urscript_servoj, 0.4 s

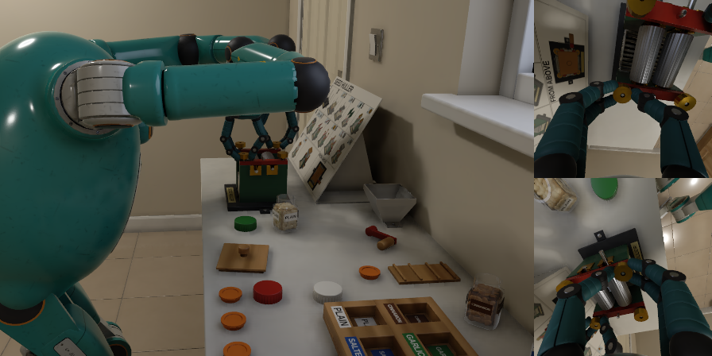R joints 103 46 -66 115 -87 95 129, 400 -38 954, 3 1 -100, -80 60 -2, 16, tips 0 -19 145, 12 14 146, -12 14 146. L joints 108 38 -71 81 -85 94 -127, 523 24 954, -4 -1 -100, -97 23 3, 16, tips 0 18 145, 12 -15 145, -12 -15 146. Torso joints 435. Base. Camera -103 -1102 1284, 45 84 -32, 89 -46 2
servoj([1.8017, 0.8018, -1.1472, 2.0107, -1.5222, 1.6516, 2.2465]) # right
rq_move(223) # right
set_thumb([0.000, -0.019, 0.145]) # right
set_index([0.012, 0.014, 0.146]) # right
set_middle([-0.012, 0.014, 0.146]) # right
servoj([1.8826, 0.6587, -1.2375, 1.4072, -1.4780, 1.6387, -2.2166]) # left
rq_move(223) # left
set_thumb([0.000, 0.018, 0.145]) # left
set_index([0.012, -0.015, 0.145]) # left
set_middle([-0.012, -0.015, 0.146]) # left
set_torso([0.435])
set_base([0.000, 0.000, 0.0000])

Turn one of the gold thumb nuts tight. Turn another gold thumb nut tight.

servoj([1.8215, 0.8109, -1.1695, 2.0098, -1.5079, 1.6314, 2.8644]) # right
rq_move(251) # right
set_thumb([0.000, -0.018, 0.144]) # right
set_index([0.012, 0.014, 0.145]) # right
servoj([1.8730, 0.6564, -1.2210, 1.4019, -1.4849, 1.6462, -2.8394]) # left
rq_move(251) # left
set_thumb([0.000, 0.016, 0.145]) # left
set_index([0.012, -0.014, 0.145]) # left
set_middle([-0.012, -0.014, 0.146]) # left
set_base([0.000, 0.000, -0.0001])
